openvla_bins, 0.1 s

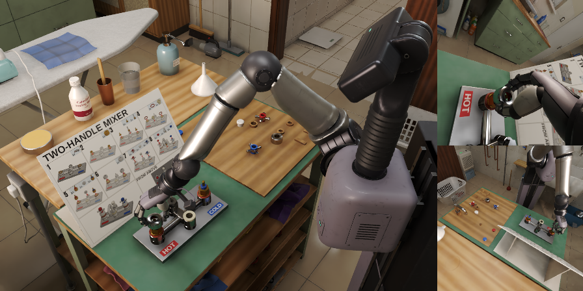R -172 200 1117, 1 75 67, -99 12 -12, 37, tips 13 15 104, 20 64 105, 5 65 105, -8 36 47. Base. Camera 1000, -1 -74 -67

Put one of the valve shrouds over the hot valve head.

128 130 129 128 128 128 70 128 128 128 128 128 128 128 128 128 128 128 128 128 128 128
